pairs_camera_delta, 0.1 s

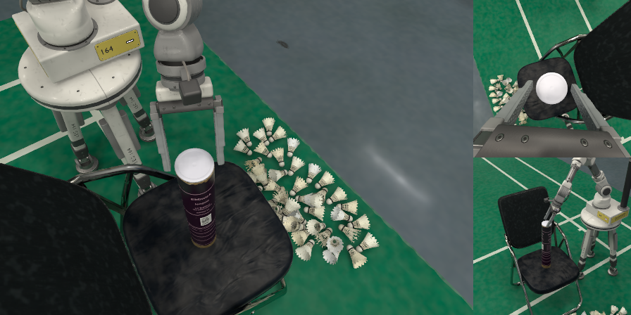R -73 4 543, 3 84 54, -98 12 -12, 80. Camera 1280, 5 -53 -85

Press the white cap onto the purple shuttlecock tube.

position x=+1 y=-3 z=-9 rotation rx=+2.0 ry=+0.0 rz=+0.1
